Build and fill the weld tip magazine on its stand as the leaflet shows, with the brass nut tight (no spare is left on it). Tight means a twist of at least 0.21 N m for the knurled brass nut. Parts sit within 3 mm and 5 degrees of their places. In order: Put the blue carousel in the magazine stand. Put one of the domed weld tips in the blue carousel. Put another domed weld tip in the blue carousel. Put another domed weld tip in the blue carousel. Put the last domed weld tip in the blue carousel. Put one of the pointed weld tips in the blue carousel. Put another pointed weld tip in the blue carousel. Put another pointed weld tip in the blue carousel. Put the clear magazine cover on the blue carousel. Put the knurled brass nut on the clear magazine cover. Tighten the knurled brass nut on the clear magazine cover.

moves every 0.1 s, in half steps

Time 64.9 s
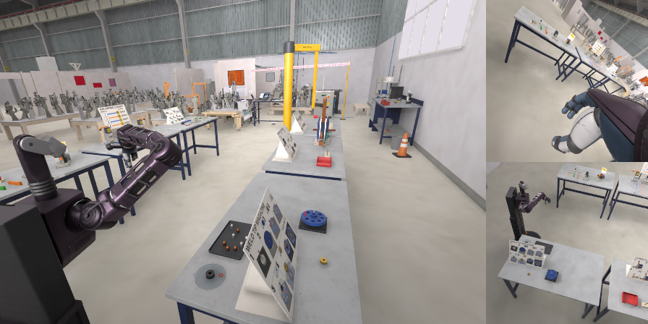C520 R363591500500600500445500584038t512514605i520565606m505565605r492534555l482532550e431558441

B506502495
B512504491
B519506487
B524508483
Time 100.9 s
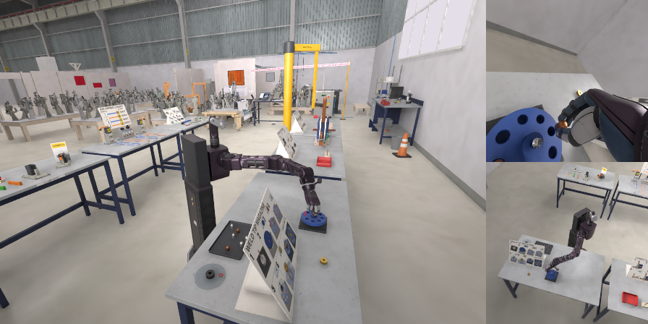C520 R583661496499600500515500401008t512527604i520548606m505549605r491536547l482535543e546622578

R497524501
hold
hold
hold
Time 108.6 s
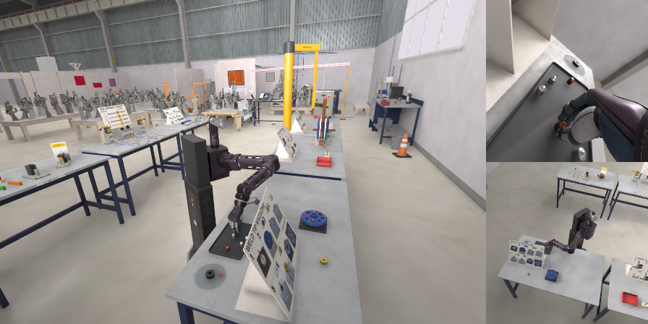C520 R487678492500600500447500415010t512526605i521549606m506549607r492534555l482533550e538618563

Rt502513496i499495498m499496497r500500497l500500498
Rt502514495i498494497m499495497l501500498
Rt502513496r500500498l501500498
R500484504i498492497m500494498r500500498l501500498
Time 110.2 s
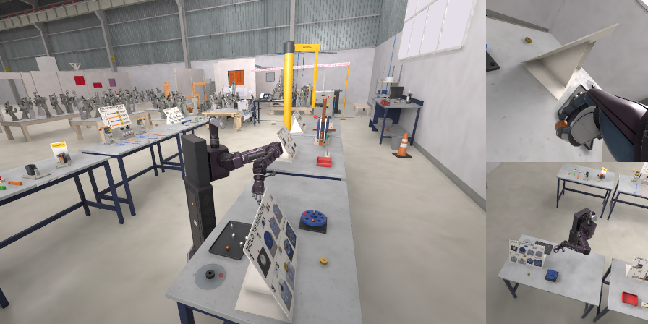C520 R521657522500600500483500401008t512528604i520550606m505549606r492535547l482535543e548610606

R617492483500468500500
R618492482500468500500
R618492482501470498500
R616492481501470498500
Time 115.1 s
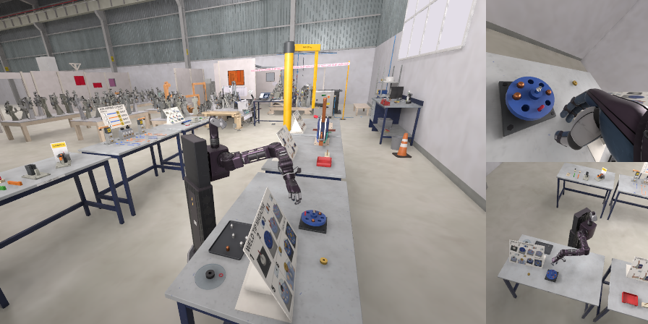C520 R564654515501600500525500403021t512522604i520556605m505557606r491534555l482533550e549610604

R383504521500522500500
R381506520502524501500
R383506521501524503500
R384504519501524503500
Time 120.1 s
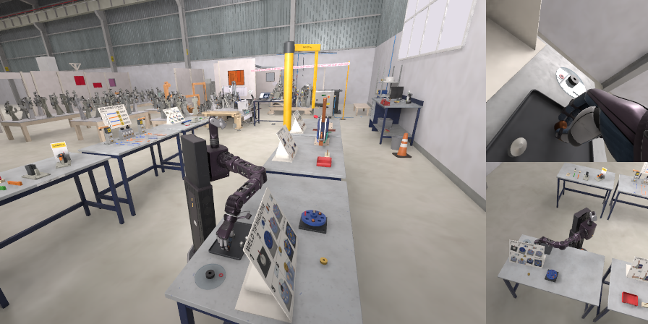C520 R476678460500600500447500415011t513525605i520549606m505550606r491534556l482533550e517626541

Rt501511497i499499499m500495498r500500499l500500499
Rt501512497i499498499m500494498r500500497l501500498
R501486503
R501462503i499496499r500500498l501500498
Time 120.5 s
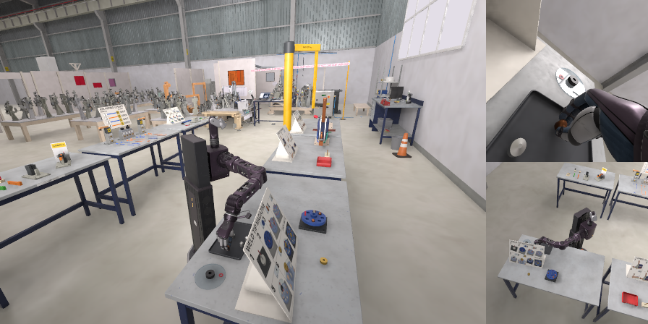C520 R476677460500600500447500415009t513528605i520551606m506549606r491534553l482533548e517626541

R505438516500498500500t500509497r500500498l501500498
R513426542500492500500i499495498r500500498
R524432568500486500500r500500498l500500498
R534452590500482500500t500511497m499493497r500500498l500500498
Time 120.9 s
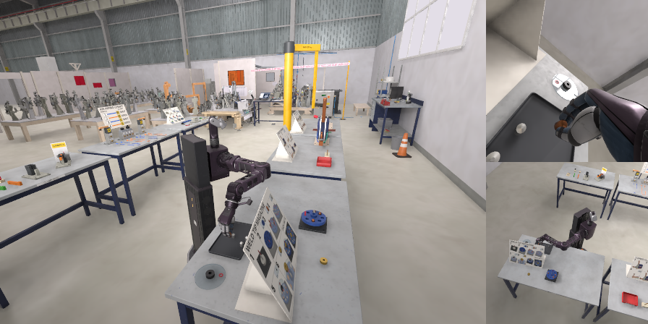C520 R479664470501600500453500412009t513528604i520550605m506549606r491534551l482533546e523621546

R539472602500478500500t500513496r500500498
R540482608500474500500i499495498m499493497r500501498l500501498
R539486609502472501500r500501498
R538488611502472501500e544456580
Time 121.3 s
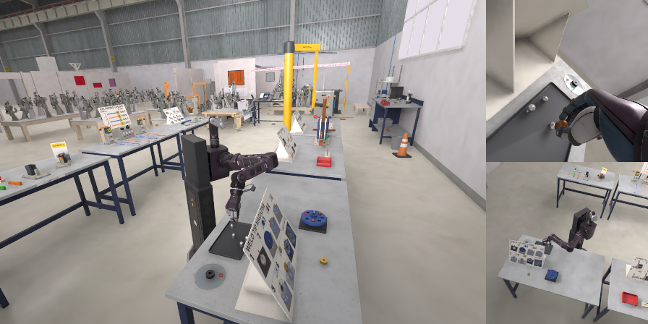C520 R487660491500600499469499405009t513528604i520550605m505549606r492535548l482534544e535612561

R538488611502470501500r500501499l500501499
R539486609502470501500
R546486606502468501500
R557488599503468499500
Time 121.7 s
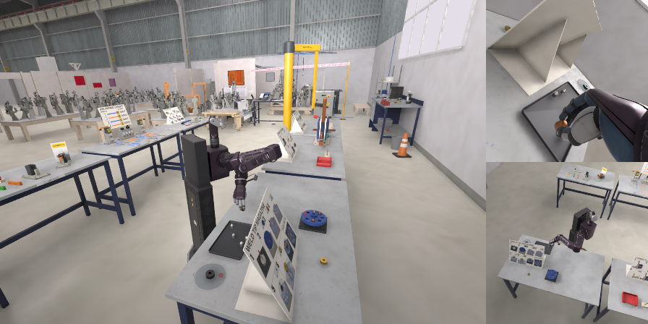C520 R495657512500600499490499400008t513528604i520550605m505549606r492535548l482535543e542605578

R573488578503466499500
R592490549502466501500
R605492518502466501500
R611494491502466501500
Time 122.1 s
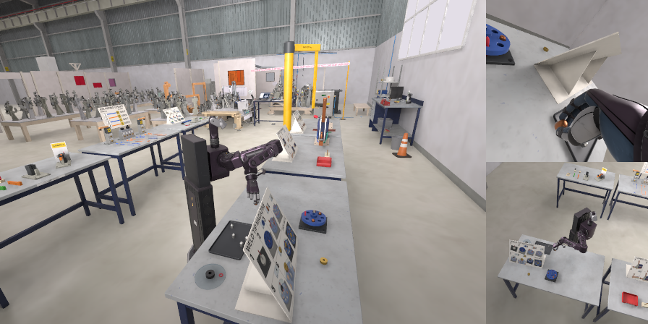C520 R514656520500600500513500401008t513528604i520550605m505549606r492535548l482535543e546603596

R609494474501466498500
R607494469501468498500
R608494467501468498500
R608494467498468499500
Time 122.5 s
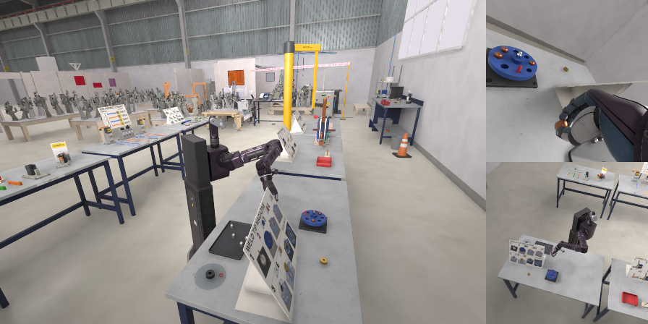C520 R536655514499600500535501406008t513528604i520550605m505549606r492535548l482535543e546604598

R608494467499470497500
R608492467499472497500
R606494466499474497500
R606498466499474497500
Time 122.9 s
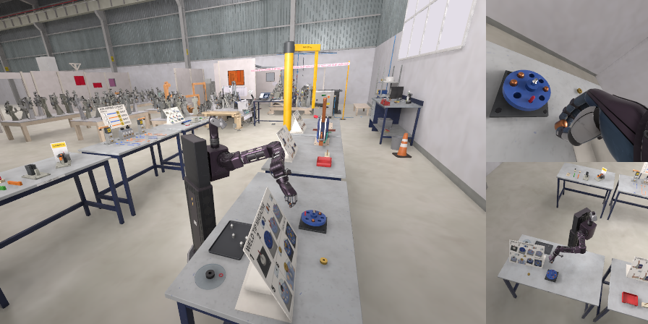C520 R558654507500600500553500415008t513528604i520550605m505549606r492535548l482535543e546606593

R602508466499476497500t499512496r500501499
R597524467498480499500
R574540475498486499500
R539552488499492497500
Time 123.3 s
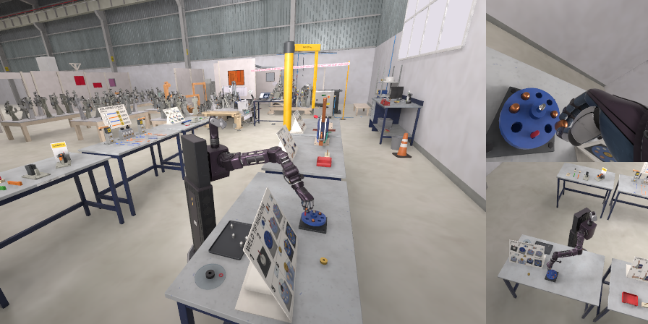C520 R576660501499600500563501423008t512528604i520550605m505549606r492536547l482535543e546611584

R514544496
R500522500e498504495
hold
hold
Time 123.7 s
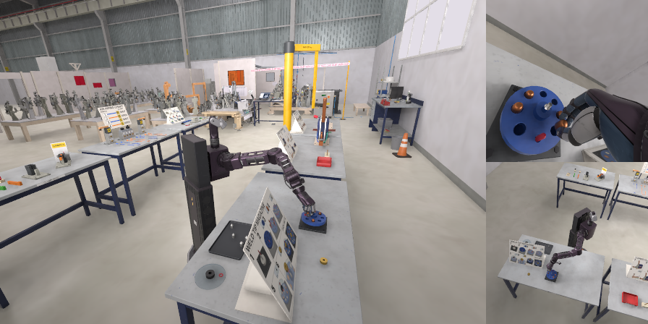C520 R577664501500600500564500423008t512528604i520550605m505549606r492536547l482535543e546613583

hold
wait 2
R496498500
R496500500
hold
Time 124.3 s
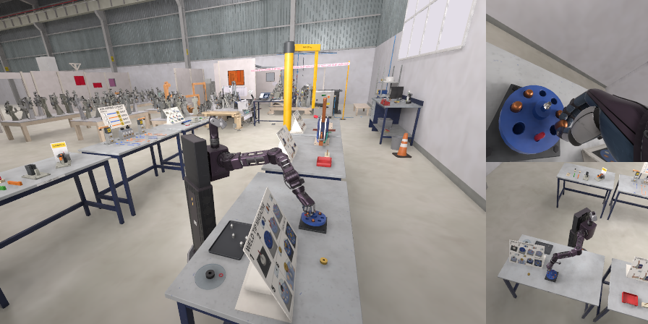C520 R577664501500600500564500423008t512528604i520550605m505549606r492536547l482535543e546613582

hold
hold
R496506503
R496514503
R496518503
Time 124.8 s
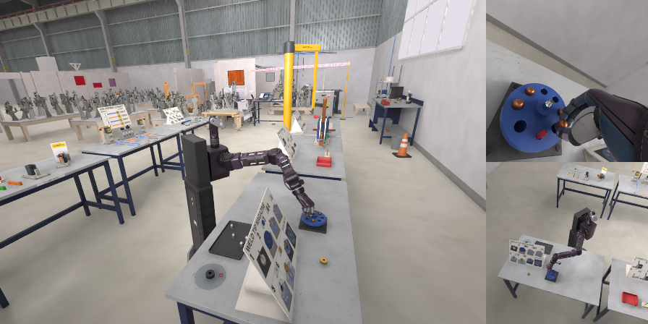C520 R576666501500600500564500423008t512528604i520550605m505549606r492536547l482535543e546614582

R497516501
R497514501
R499514502
hold
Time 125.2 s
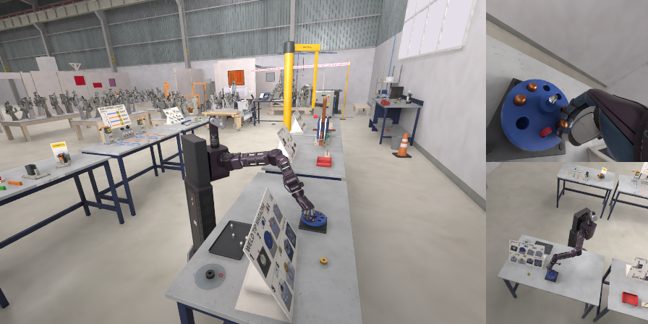C520 R576670501500600500564500423008t512528604i520550605m505549606r492536547l482535543e546615582

hold
hold
Rt500506498i500497499m500497498
R499496502t500499500i500499500m500499500
Rt500498500i500502500m500502500
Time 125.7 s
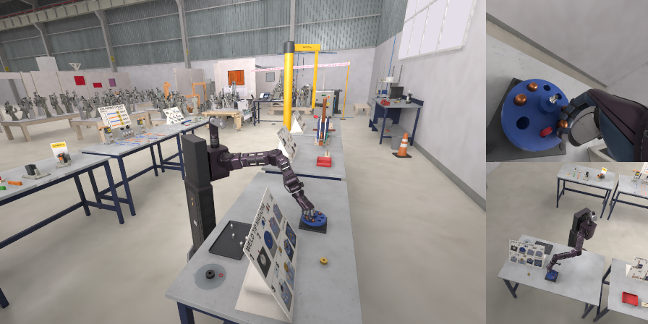C520 R576670501500600500564500423010t512527604i520550605m505549606r492536547l482535543e546616582

R498490503t500496500i500505500m500504500
R498472503t500496500i500507500m500508500r500500501l500500501
R494450503i500504500m500506499r500500503l501498502
R477434508500506500500t501499500i500501500r500499503l500498504
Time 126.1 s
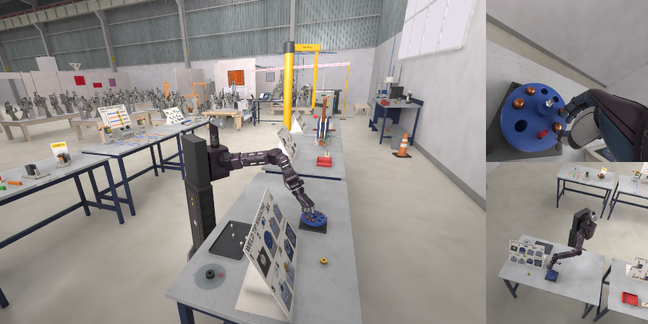C520 R576665501501600500564500423021t512523605i520556605m505556606r492536548l482534544e546614583

R453428515500516500500m501500500r500498505l500499503
R426448525500528500500r500498504
R404474531500536500500r500500503l500500501e505478549
R395496535502540501500r500500502l500500501
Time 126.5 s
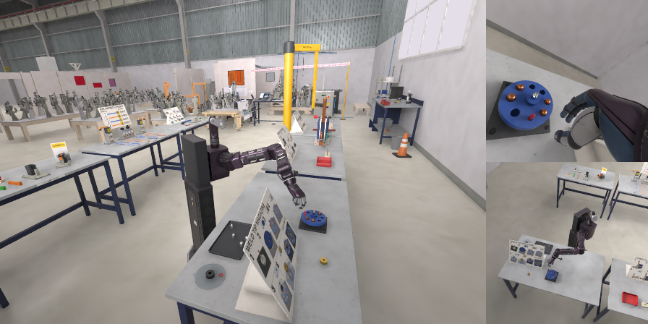C520 R563654505501600500550499413020t513523605i520556605m505556606r492534553l482533547e547608591

R393504536502544501500r500500502l500500501
R393508536501546503500l501500501
R391510535501550503500l501500501
R391510535501552503500l500500501
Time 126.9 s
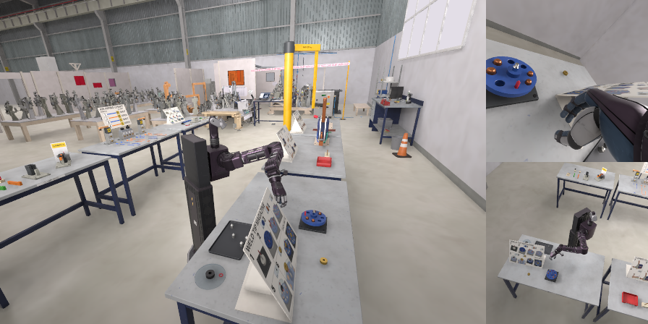C520 R542655512501600500521500402020t513523605i520556605m506556606r492534555l482533548e548608599

R389508534501554503500l500500502
R391508535501554503500
R391508535502554501500
R388510531502552501500
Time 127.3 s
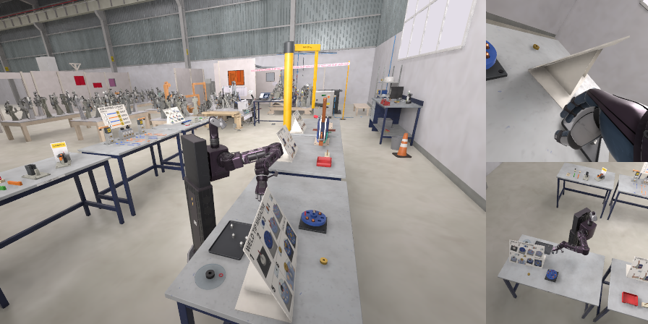C520 R520657518501600500484500401020t513523605i520556605m506556606r492534555l482533550e549611603

R386510523501552503500
R390512504501550503500
R392514483499550502500
R400518457500546500500
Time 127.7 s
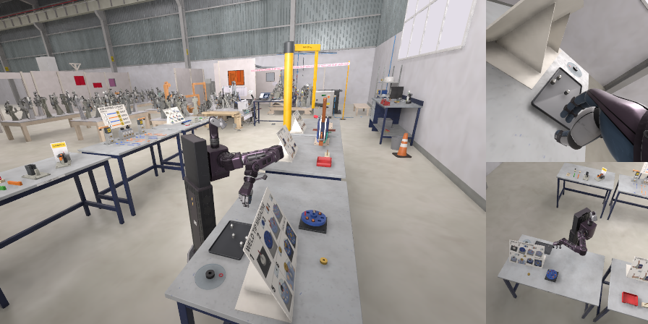C520 R498659519501600500451500413020t513523605i520556605m506556606r492534555l482533550e548613593

R412520441500542500500
R424524432501536503500
R434532433499530502500
R456540452499520502500
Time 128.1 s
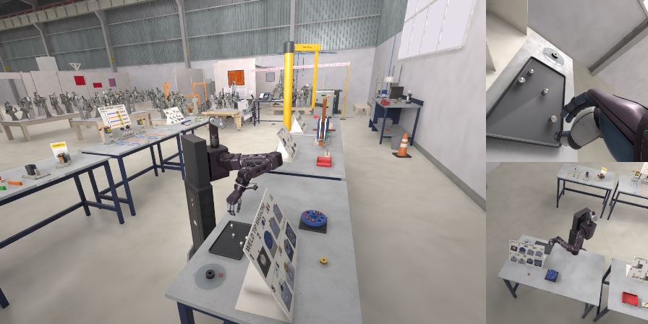C520 R483665506500600501430501429020t513523605i520556605m506556606r492534555l482533550e543617573

R475544475
R492530493
R497512501498500499500
hold
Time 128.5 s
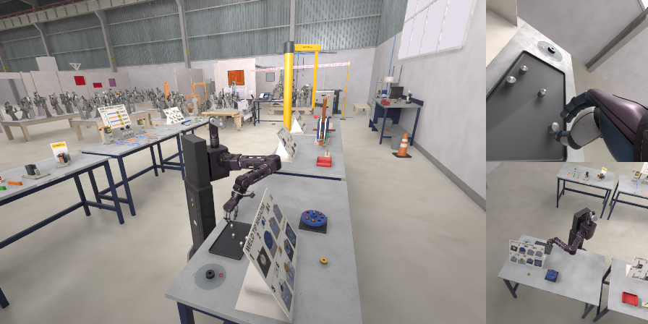C520 R479671502500600500427500432020t513523605i520556605m506556606r492534555l482533550e541619568

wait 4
R501498503
hold
hold
R501500503
hold
hold
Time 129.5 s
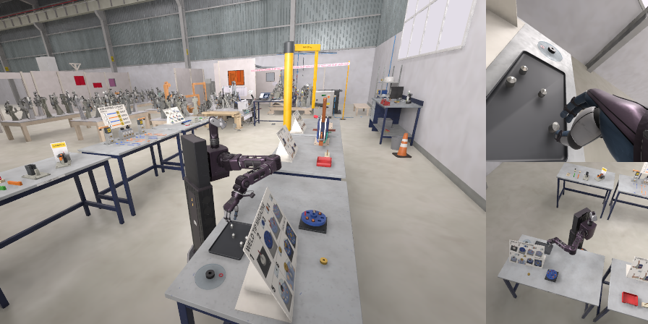C520 R480671503501600500427500432020t513523605i520556605m506556606r492534555l482533550e541619568

R496516500t500498500i500502501m500502500
R494532499
R494538499
R498530499
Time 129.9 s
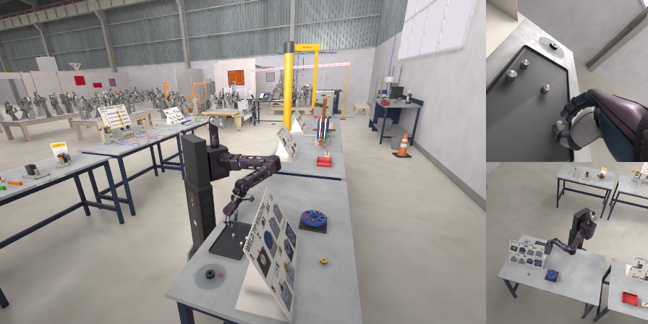C520 R479677502501600500427501432024t512521605i520558606m506558606r492534555l482533550e540620566

R501516503
hold
hold
hold
Rt500506500i500493500m500494500
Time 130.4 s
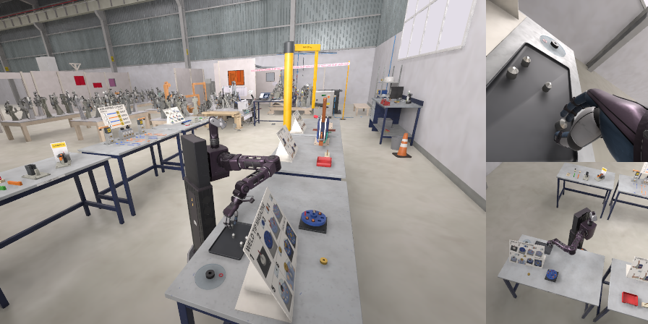C520 R479678502501600500427500432024t512521605i520558606m506558606r492534555l482533550e540620566

hold
R499500502t500505500i500492499m500494499
Rt500505500i500492499m500494499
Rt500505500m500494500
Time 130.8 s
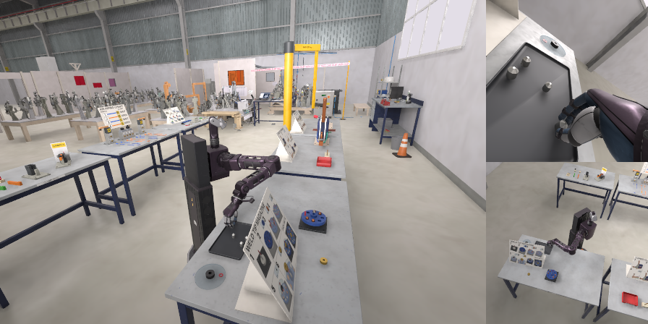C520 R479678502501600500427500432011t512526605i520550606m506551605r492534555l482533550e540620566

Rt500500499i500499499m500497500
Rt501506498i499497499m499499499
Rt501511496i498495498m499498497r500500498l500500498
R499494502t501513496m500497498
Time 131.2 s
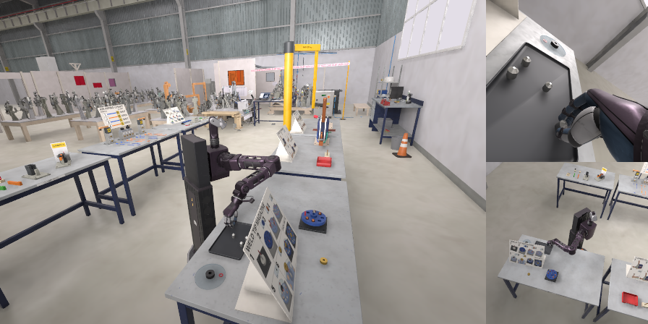C520 R479678502501600500427500432009t512527604i520549606m505550605r492534554l482533549e540620566

R499474502t501511497i499494498r500500498l501500498
R503450506r500500498l501501498
R519430524500496500500t502510497m500495498r500500498
R536424543500492500500i498493498r500500498l500500498
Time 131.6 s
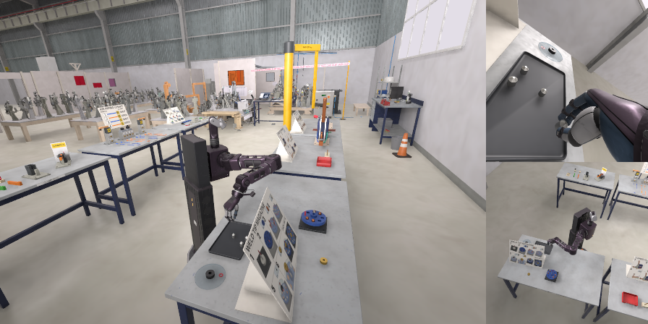C520 R481668505501600500428501430009t512528604i521549606m506550605r492534552l483534547e541618569

R555438565500486500500t502511497r500500498l500500498
R570458576500482500500m499495498r500500498
R582474574500480500500i498492497r500500498l500500498
R593480564502480501500r500500498
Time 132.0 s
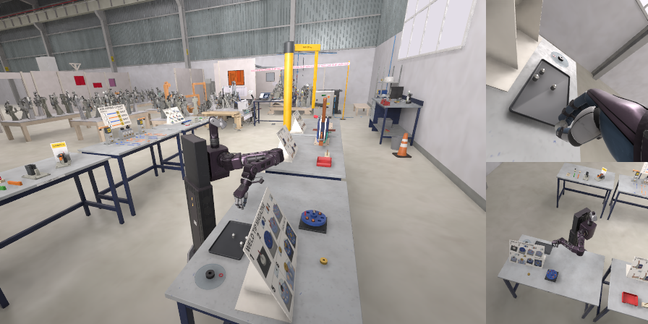C520 R493660517501600499436500423009t512528604i520549606m505549605r492534550l482534545e548615589

R603484544502478501500
R610488525500476500500e507504582
R613490506500474500500i499493497r499501499l500501499
R616490494501474498500
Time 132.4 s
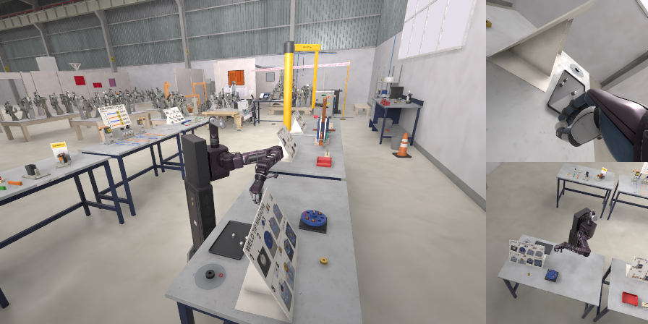C520 R518657523500600500451499413008t512528604i520548605m505549605r492535548l482534543e550617607

R614490489501474498500
R614492486501474498500
R614490486500474500500t501512496r500501499
R615490487500476500500
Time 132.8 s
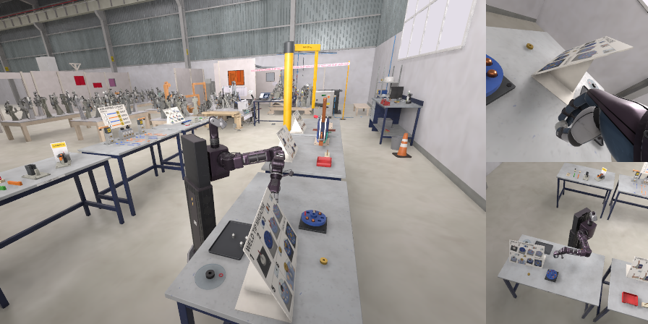C520 R542656520499600500467500406008t512528604i521548605m505549605r491535547l482535543e550619610

R614490486499476497500
R614492486499476497500
R611492487499478497500e501498470
R611494487499480497500e500500463
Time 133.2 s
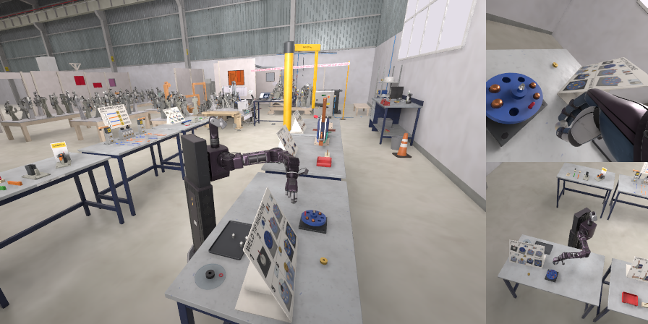C520 R562655518499600500480500402008t512528604i521548605m505549605r491536547l482535543e550620606

R606510486499482497500e500510459
R595528487499484497500
R563546490501488498500
R528550495
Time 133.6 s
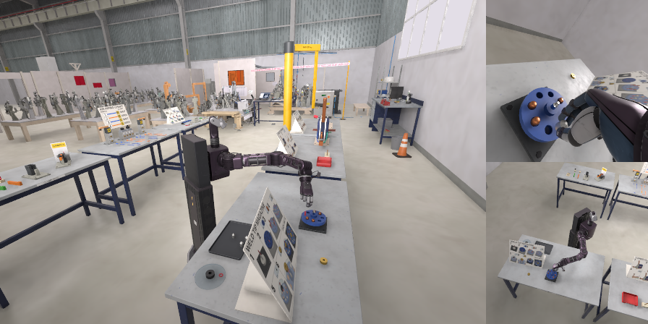C520 R582661516499600501492501400008t512528604i521548605m505549605r491536547l482535543e550623599

R505534498
hold
hold
hold
hold
